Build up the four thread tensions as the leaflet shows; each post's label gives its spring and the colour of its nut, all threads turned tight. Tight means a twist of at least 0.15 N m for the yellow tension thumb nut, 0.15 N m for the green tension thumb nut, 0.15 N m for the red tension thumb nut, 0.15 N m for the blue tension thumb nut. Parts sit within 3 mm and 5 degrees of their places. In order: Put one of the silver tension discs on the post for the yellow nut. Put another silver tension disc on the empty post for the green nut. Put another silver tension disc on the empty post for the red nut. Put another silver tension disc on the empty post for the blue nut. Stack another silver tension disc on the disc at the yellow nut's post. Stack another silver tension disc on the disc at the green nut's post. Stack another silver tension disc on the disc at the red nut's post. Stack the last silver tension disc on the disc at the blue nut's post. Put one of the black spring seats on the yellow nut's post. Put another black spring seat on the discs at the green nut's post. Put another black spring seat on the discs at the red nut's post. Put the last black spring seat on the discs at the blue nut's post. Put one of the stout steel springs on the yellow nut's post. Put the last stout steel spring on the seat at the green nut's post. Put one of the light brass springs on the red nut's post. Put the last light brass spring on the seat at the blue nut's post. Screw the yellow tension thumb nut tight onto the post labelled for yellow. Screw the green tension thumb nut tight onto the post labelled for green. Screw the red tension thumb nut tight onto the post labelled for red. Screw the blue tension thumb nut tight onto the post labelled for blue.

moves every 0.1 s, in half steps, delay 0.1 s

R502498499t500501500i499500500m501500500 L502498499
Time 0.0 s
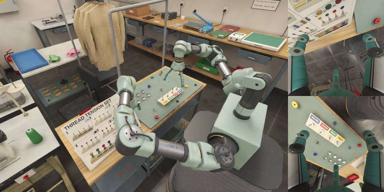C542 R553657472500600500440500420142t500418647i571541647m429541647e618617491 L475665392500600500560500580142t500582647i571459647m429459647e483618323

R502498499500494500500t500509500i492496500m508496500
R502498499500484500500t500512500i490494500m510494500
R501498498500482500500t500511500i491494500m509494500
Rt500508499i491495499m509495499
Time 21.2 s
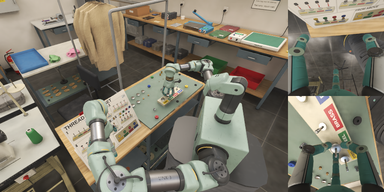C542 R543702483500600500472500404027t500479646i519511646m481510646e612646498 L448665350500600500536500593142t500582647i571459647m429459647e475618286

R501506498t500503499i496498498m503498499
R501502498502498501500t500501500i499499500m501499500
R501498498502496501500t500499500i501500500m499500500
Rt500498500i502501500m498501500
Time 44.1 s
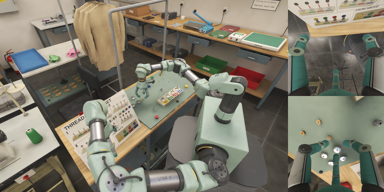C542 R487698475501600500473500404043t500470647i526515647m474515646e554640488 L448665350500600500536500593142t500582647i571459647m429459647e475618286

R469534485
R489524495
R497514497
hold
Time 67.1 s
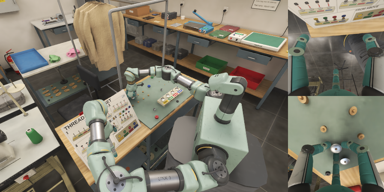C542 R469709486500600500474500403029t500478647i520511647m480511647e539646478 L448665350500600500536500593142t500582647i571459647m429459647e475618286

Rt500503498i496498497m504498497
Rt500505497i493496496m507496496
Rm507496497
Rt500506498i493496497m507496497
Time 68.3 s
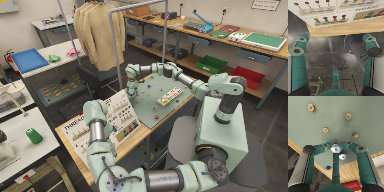C542 R475699486500600500474500403026t500480646i518510646m481511646e549639484 L448665350500600500536500593142t500582647i571459647m429459647e475618285

R640468512500502500500
R642472512
R642472512
R642472512
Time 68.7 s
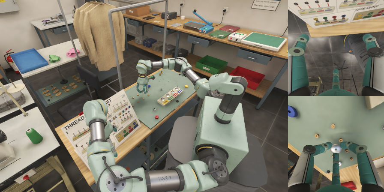C542 R498694489500600500474500404026t500480646i518510646m481511646e571637494 L448665350500600500536500593142t500582647i571459647m429459647e475618286

R642472512
R642474512
R642474512
R642474512
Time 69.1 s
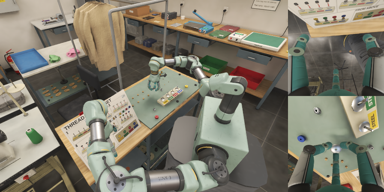C542 R521690491499600500473500404026t500480646i518510646m481511646e594638498 L448665350500600500536500593142t500582647i571459647m429459647e475618286

R640476512
R636480511
R622490509
R604504508500502500500
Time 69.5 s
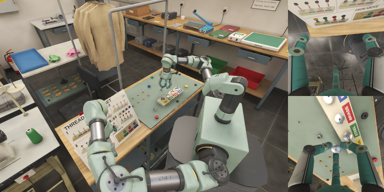C542 R543687494499600500473500404026t500480646i518510646m481511646e615642497 L448665350500600500536500593142t500582647i571459647m429459647e475618286

R574516503
R544524500
R519524499
R507516498501500498500
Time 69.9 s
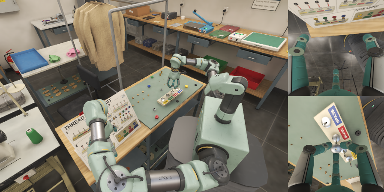C542 R555690495499600500473500404026t500480646i518510646m481511646e624646495 L448665350500600500536500593142t500582647i571459647m429459647e474618286

R502508499
hold
hold
hold
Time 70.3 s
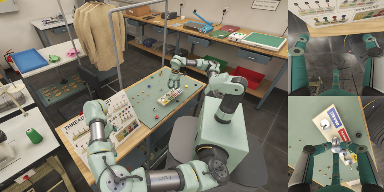C542 R555692495500600500473500404026t500480646i518510646m481511646e624647495 L448665350500600500536500593142t500582647i571459647m429459647e474618286

hold
hold
R499496496
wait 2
Ri493497498m509496496
R501496498
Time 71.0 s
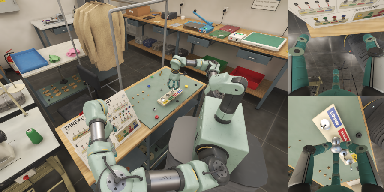C542 R555692495500600500473500404026t500480646i518510646m481511646e624647495 L448665350500600500536500593142t500582647i571459647m429459647e475618286

hold
hold
R501498498
R502502499
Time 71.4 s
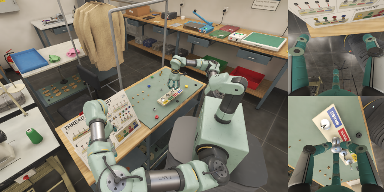C542 R555692495500600500473500404026t500480646i519511646m482511646e624647495 L448665350500600500536500593142t500582647i571459647m429459647e474618286

R503504497
R503506497
R503506497
hold
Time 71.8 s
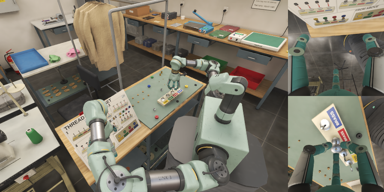C542 R555693495500600500473500404026t500480646i519511646m482511646e624647495 L448665350500600500536500593142t500582647i571459647m429459647e474618286

R501502498
hold
R501498498
hold
